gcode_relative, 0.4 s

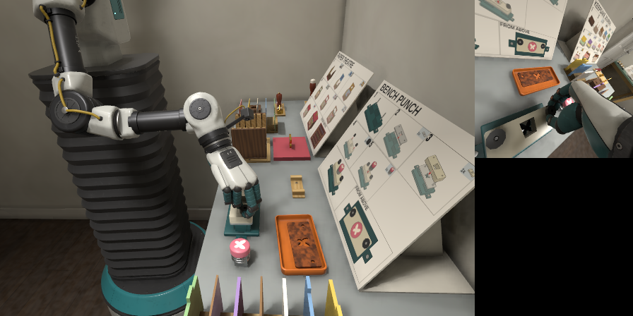R 426 -495 70, 0 1 -100, 58 -82 -1, 15, tips 14 32 124, 24 63 126, 7 62 124, -10 42 56, -22 42 51. Base. Camera 439 -998 460, -3 88 -47, 100 0 -7

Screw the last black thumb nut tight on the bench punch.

G91 G1 X0.6 Y-0.2 Z-0.5 A0.0 B0.2 C-45.8 S0.7
M100 (thumb) 1.4 0.7 -0.3
